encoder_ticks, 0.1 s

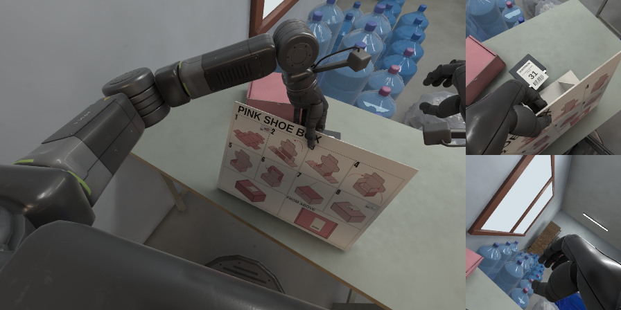R joints 67 73 -69 134 11 -56 78, 496 -248 376, 67 6 -74, 74 7 67, 31, tips 15 24 124, 21 69 125, 4 70 126, -12 70 122, -27 72 109. L joints 72 15 -67 90 78 -85 57, 412 -65 256, -57 -19 -80, -79 39 47, 0, tips 16 -42 124, 21 -55 125, 5 -52 126, -12 -49 121, -27 -51 109. Torso joints 368. Base. Head 17 56. Camera 62 19 668, 53 17 -83, 29 -96 0
2814,2879,1267,3572,2173,1411,2930,31,15,24,124,21,69,125,4,70,126,-12,70,122,-27,72,109,2862,2223,1285,3077,2936,1080,2692,0,16,-42,124,21,-55,125,5,-52,126,-12,-49,121,-27,-51,109,368,0,0,2048,2243,2687

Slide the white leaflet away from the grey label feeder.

2814,2879,1267,3572,2173,1411,2930,31,15,25,125,21,69,126,4,70,126,-12,70,122,-27,72,109,2865,2222,1287,3075,2939,1076,2692,0,19,-71,108,20,-39,118,5,-41,120,-12,-45,119,-27,-51,109,368,0,0,2048,2243,2687
